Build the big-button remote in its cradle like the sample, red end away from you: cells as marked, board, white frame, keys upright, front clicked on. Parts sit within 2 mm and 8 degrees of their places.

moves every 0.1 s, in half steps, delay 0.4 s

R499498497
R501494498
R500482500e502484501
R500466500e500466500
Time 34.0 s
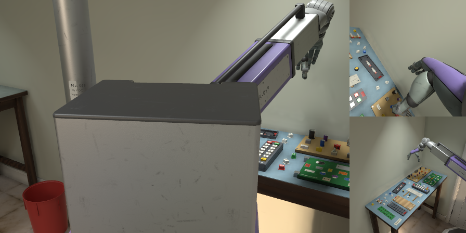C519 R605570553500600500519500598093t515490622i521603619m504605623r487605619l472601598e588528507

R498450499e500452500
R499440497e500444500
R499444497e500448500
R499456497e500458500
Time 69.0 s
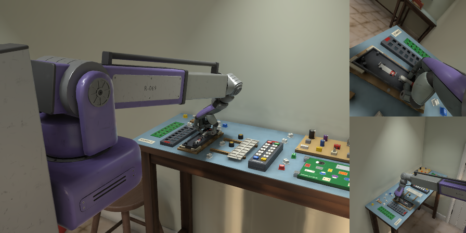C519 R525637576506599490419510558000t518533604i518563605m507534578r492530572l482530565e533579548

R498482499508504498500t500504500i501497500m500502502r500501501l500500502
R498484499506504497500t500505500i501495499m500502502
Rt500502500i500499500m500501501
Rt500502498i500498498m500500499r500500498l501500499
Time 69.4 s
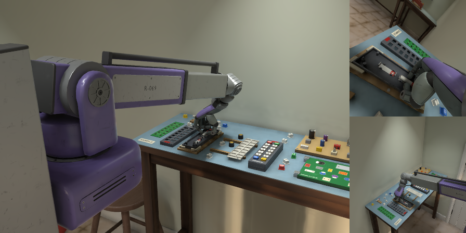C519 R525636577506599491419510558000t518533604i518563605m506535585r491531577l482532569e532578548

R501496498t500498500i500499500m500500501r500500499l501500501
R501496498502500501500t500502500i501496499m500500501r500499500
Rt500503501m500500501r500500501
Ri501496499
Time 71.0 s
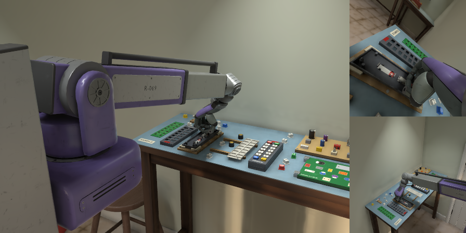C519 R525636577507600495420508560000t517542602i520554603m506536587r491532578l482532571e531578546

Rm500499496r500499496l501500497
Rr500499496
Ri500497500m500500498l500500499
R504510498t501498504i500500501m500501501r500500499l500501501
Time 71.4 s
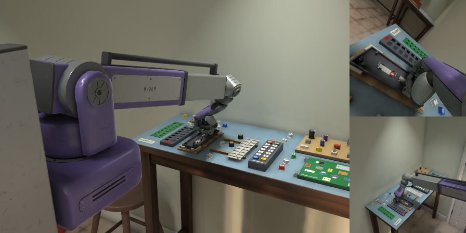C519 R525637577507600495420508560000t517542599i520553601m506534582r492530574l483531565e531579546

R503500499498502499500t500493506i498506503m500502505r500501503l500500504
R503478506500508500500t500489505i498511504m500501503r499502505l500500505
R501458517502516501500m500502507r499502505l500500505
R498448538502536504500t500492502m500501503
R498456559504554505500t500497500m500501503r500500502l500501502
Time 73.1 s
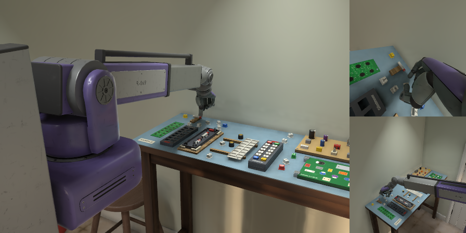C519 R524628617500600502532498595004t517531604i518564605m507536587r491532578l482532570e506574568

R500526500
R501522498
R501510498
hold
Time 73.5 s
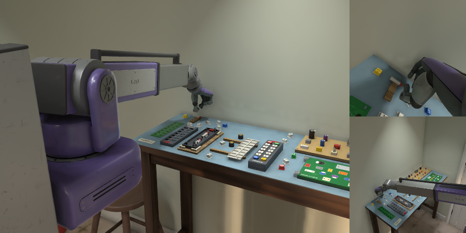C519 R523629628503600505560494580004t517531604i518564605m507536587r491532578l482532570e499577577

R499498497
hold
hold
hold
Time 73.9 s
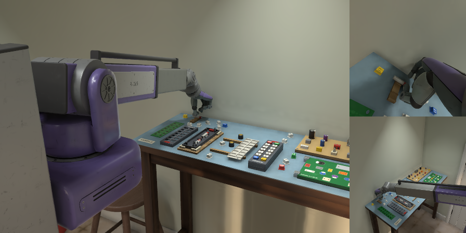C519 R523633628504600505561493579004t517531604i518564605m507536587r491532578l482532570e499580578

R498502499
R497506501
R492514505
R490520508500498500500
R490520508
R495512504t500502500i500498500
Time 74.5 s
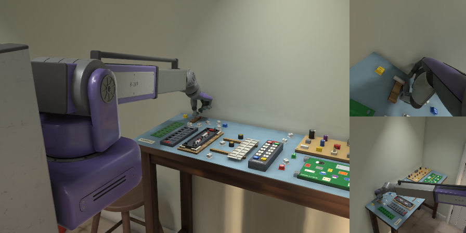C519 R523634628504600505561493579004t517531604i518564605m507536587r491532578l482532570e499580578

R497504501t500505500i500495499
hold
R499498497i501495499
Rt501498500i501495499
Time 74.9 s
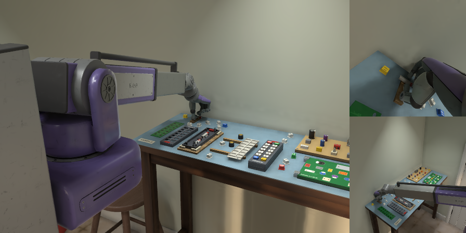C519 R521638630504600505560493580003t517532604i518564605m507536587r491532578l482532570e497584580

Rt501498499i501495499
Rt500499499i500499499
Rt500503498i500498498m500499498r500499498l501500499
Rt500505498i500497498m500498496r500499496l501500497
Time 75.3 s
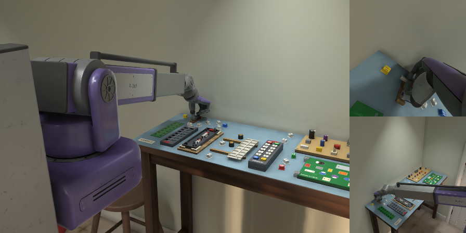C519 R521638630504600505560493580000t517535605i519558604m507536587r491532578l482532570e497584580

Rm500498496l502499496
Rt500504499i500497498m500498496r500499496l501499496
Rt500504499i501496498m500498496r500499496l501500497
Rt500504498i501494497m500498496r500499496l501500497
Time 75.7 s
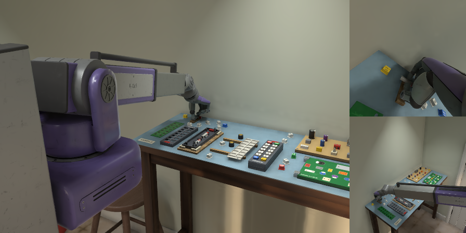C519 R521638630504600505560493580000t518535603i519556603m507535585r491531577l482532569e497584580

Rt500505497m500499496r500499496l501500497
R501494498t500506497i501493496m500499496r500499496l501500496
R501488498m500499496r500499496l501500496
R501472494500498500500m500499496r500499496l501500497
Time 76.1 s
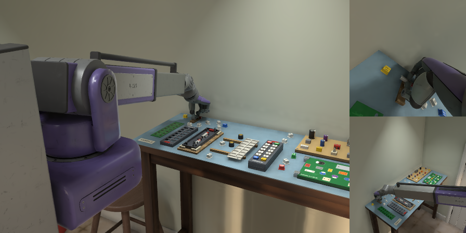C519 R521638630504600505560493580000t518537604i519556603m507533580r491530573l483531564e497584580

R499454486500492500500t500506496m500499496r500499496l500500497
R498450464499478502500
R497462435496458502500m500500497r500500496
R496478409494440503500
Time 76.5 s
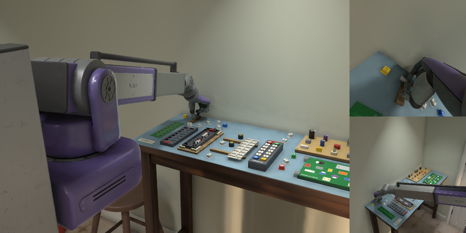C519 R521637630504600505560493580000t518537605i519556603m507532576r492529569l483531560e497584580

R495490390491426504500
R495496379491418504500m500501498r500501498l501500500
R493496375492416502500
R492498372491414499500
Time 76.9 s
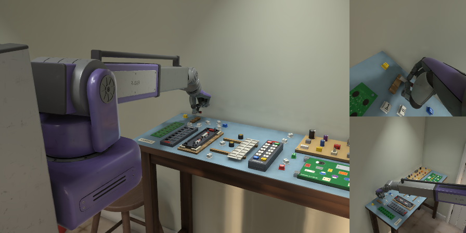C519 R520629619502600503538496592000t518537605i519556603m507531572r492528565l483531557e502575568

R491498374491414499500
R493498375489414498500
R492498377490416497500
R492498388490424497500
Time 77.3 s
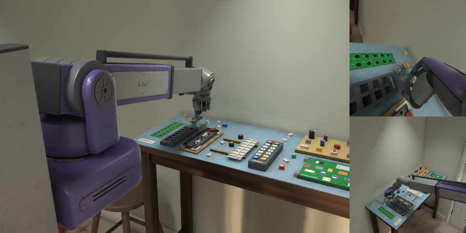C519 R519629599502600499491501600000t518537605i519556603m507532570r492529564l483531556e511574552

R493498405492438498500
R497504435494458499500
R498514464496476500500
R500522484
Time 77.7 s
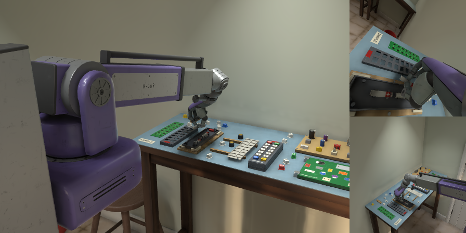C519 R517629575506600496439507579000t518537605i519556603m507532570r492529564l483531556e519572538

R501522494t500507495i501494497
R499518497
R499508497498500499500
R501502498
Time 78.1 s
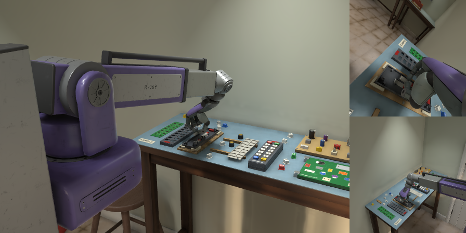C519 R516631564509599495421510560000t518537605i519556603m507532570r492529564l483531556e522573533

R501498498
hold
hold
hold
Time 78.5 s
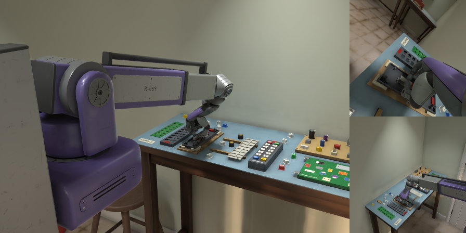C519 R517634564509599494421511560000t518537604i519556604m507532570r492529564l483531556e522575533

R501500498
R501504498
R501510498499498502500
R501512498498498503500
R503510499
R501506498t500505496i501495497
R501504498t500502499i500498499r500500499
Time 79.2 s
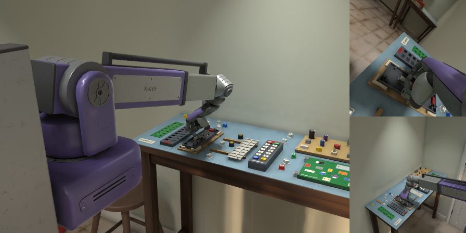C519 R517635564509599494421511560000t518537604i519556604m507532570r492529564l483531556e522576533

Rt500499500i500501500r500500501
Rr499500500
Rt500498500i500501501r500500499
Ri500502501r500500499
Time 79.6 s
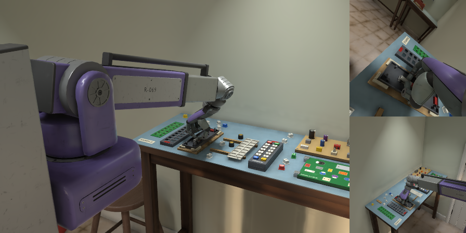C519 R517636564508599493420510559000t517537604i519556603m507532570r492529564l483531556e523577534

Rt500496501i499504501
Rt500495500i499505501
Rt500496500
Rt500499500m500500503r500500503l499501504
Rt500502500m500502511l499500505
Rm500501508r499502509l500500509
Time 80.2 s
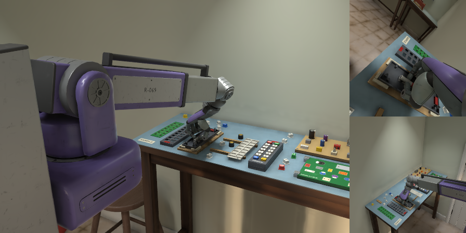C519 R517637564508599493420510559000t517535604i519559604m507532570r492529565l483531556e523578534

Rm500500508l500499508
Rm499501506r499501504l500501507
Rr500501503l500502505
Rr500501503l500502504
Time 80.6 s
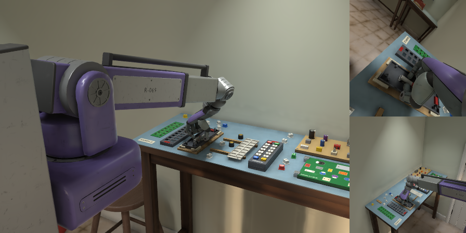C519 R517637564508599493420510559001t518532604i518562605m507533574r492529567l482531559e523578534

R500494500m500501503
R500488500502500501500m500501502
R500484500503502502500t500503500i500497499m500502503
R500486500t500501499i500499499
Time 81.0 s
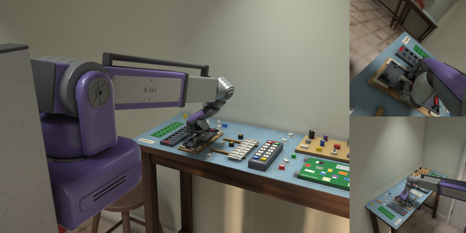C519 R517637564508599493420510559000t517533604i518562605m506534583r491531575l482531568e523578534

R500490500t501504498i501496498m500501499r500499498l501500499
Rt500502500i500498500m500501500r499500500l500500501
Rt500499500i500499500r499500500
Rt500502500i500498499m500499499r500500498l501500499
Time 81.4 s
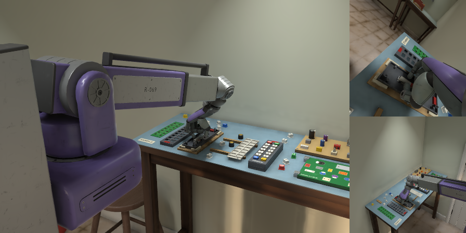C519 R517635564507600494420509560000t517534604i518562605m506535586r491532578l482532570e523577534

Rt500501501i501498500m500500501r501500500l501500501
Rt500503501i501496500
Rt500503501i501496500r500500501
Rt500504500i500496499
Ri500497499
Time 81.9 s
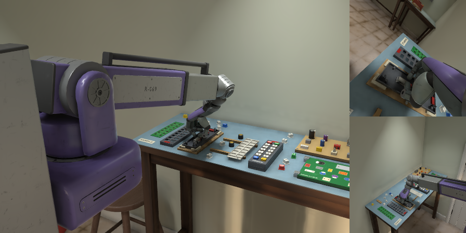C519 R517634564507600494421509560000t518537603i519559603m506536585r491531577l482532569e523576534

hold
R499502497t500502500
R499508497t500502500
R501518498t500502500
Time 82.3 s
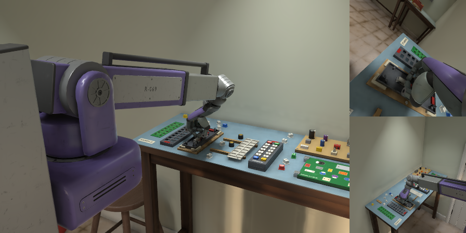C519 R517634564507600494421509560000t518540604i520554603m506536587r491532578l482532571e523576534

R501528498
R501528498t500501501
R501524498i500499500
Ri500500501
